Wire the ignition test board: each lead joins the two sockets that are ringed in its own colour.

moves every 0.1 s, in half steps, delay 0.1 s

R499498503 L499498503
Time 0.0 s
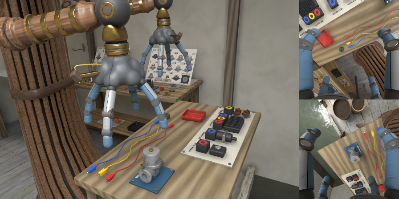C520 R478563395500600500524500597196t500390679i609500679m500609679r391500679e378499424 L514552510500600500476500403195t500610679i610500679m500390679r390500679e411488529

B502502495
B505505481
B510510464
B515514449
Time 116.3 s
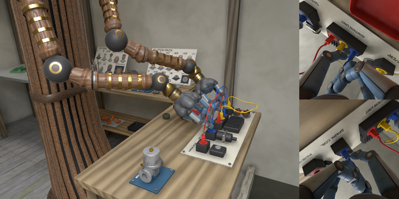C520 R559608477575564481562423483000t500532617i520500679m500492651r480500679e405541475 L585609519550565443458576549000t500468616i520500679m500509651r480500679e457521534

Lt500498505
Rt500502504
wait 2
Rt500502505e500504513
Re497508526 Lt500498504
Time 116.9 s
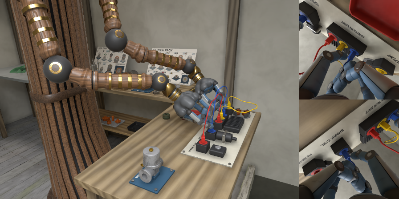C520 R559608477575564481562423483000t500532616i520500679m500492651r480500679e405541475 L585609519550565443458576549000t500468617i520500679m500509651r480500679e457521534

Re498506528
Re499504525
Re501504524
Re500504522 Lt500498505
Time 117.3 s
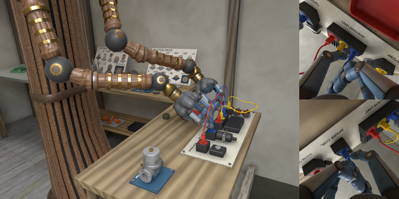C520 R559608478575564482562423483000t500532617i520500679m500492651r480500679e404543481 L584608519550565443458576549000t500468616i520500679m500509651r480500679e457521534

Rt500502504e501504520
R495498503
R482492504e484506521 L488492512
R466484508t500502505 L475482526
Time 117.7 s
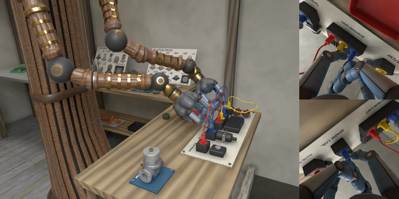C520 R559608478575564481562423483000t500532617i520500679m500492651r480500679e403544486 L585609519550565443458576549000t500468616i520500679m500509651r480500679e457521534

R447476515 L463474538t500498504
R436466519 L454466547e467502496
R429458524 L448458553e465498493
R427452523 L446454553e463498494
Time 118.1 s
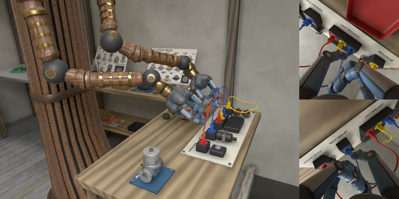C520 R549603480575564482562423483000t500533616i520500679m500492651r480500679e392547497 L577603527551565443458576549000t500468616i520500679m500509651r480500679e450522534

R430452521 L448454553t500498505e467498496
R437456522t500502504 L454456547e471498496
R447460519 L460460540e479498497
R457464517 L465466533e483498497
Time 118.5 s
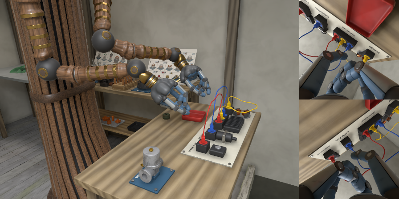C520 R533593485575564482562423483000t500532617i520500679m500492651r480500679e377548515 L566593539551565443458576549000t500468616i520500679m500509651r480500679e441521532

R464470513t500502505 L472472525e487498497
R471476510 L478476520t500498504e493498499
R484486508 L487484511
R493494504
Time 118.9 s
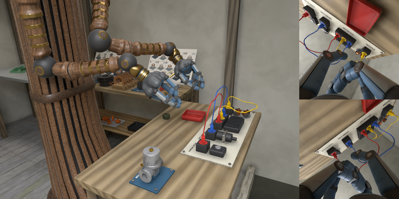C520 R525586488575564481562423483000t500533616i520500679m500492651r480500679e371546524 L560587545551565443458576549000t500468617i520500679m500509651r480500679e437520531

L499500503
Lt500498505
Rt500502504
hold
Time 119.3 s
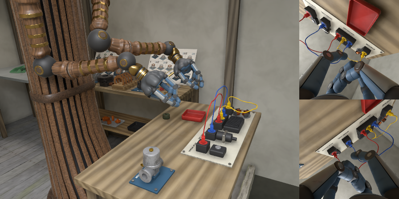C520 R524586488575564481562423483000t500532617i520500679m500492651r480500679e370546525 L559586545550565443458576549000t500468616i520500679m500509651r480500679e437520532

hold
Rt500502505
Lt500498504
hold
L498498501
hold
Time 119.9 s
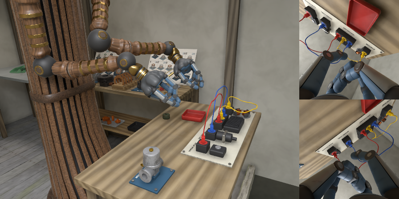C520 R524586488575564481562423483000t500533617i520500679m500492651r480500679e370546525 L559586545550565443458576549000t500468616i520500679m500509651r480500679e437520532

Lt500498505
Rt500502504
hold
hold
Rt500502505
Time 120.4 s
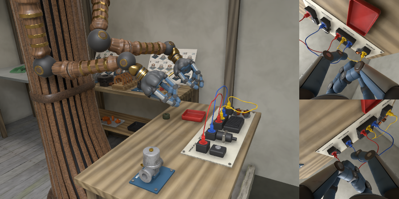C520 R524586488575564481562423483000t500533617i520500679m500492651r480500679e370546525 L559586545550565443458576549000t500468616i520500679m500509651r480500679e437520532

Lt500498504
hold
hold
hold
Lt500498505
Rt500502504
hold
hold
Rt500502505
Lt500498504
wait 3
Lt500498505
Rt500502504
done
